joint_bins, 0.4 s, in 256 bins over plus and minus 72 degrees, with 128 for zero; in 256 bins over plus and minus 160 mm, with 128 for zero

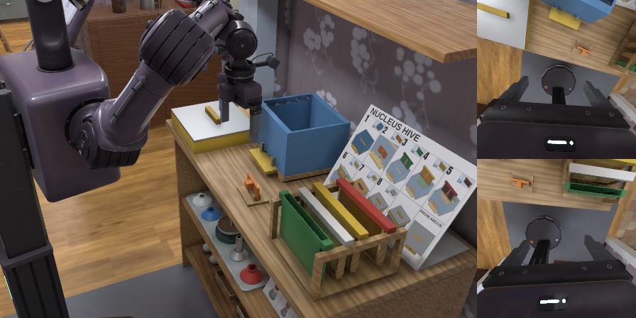R joints -12 141 41 120 -74 51 152, 384 -224 365, 0 0 -100, 0 -100 0, 110. L joints 143 10 -127 84 -74 54 153, 506 76 371, 0 0 -100, 0 -100 0, 110. Torso joints 739. Base. Camera -191 -1043 900, 49 69 -53, 82 -57 1

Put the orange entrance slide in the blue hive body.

127 129 129 128 128 128 129 255 128 129 128 128 128 128 128 255 128 115 65 136
